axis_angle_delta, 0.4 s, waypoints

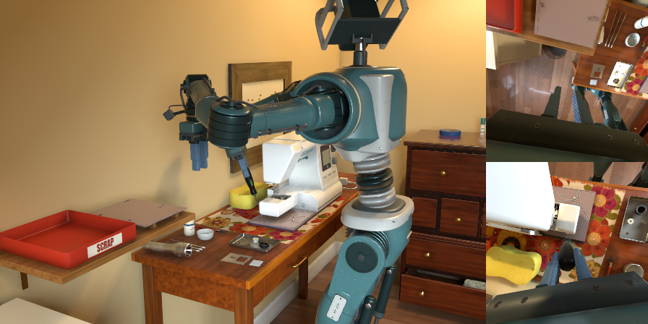R 506 -186 950, -27 -17 -95, -41 91 -5, 25. L 357 328 1098, 0 0 -100, -1 -100 0, 23. Base. Camera -393 1389 1382, 49 -85 -21, -87 -50 -2

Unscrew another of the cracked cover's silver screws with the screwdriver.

right position: -0.1 0.1 0.1; rotation: -0.28 -0.18 -0.94 51.4; gripper: 0.0
left position: 0.0 0.0 0.0; rotation: 0.00 0.39 0.92 0.3
base: 0.0 0.0 0.0
